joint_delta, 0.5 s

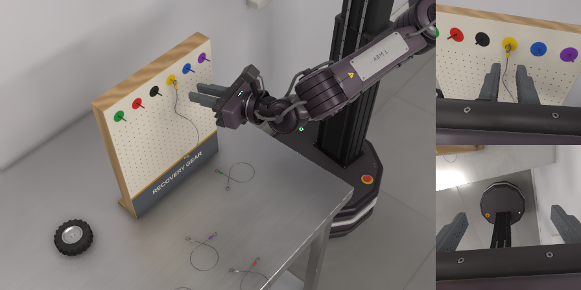R joints 149 12 -132 85 -74 59 149, 500 -105 548, 0 0 -100, 0 -100 0, 110. L joints 56 38 -46 53 -57 41 27, 679 162 343, 33 -93 -17, -94 -34 0, 20. Torso joints 920. Camera 1099 801 1045, -38 -54 -75, -78 63 -5

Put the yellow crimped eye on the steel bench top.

L496500505508503494504500
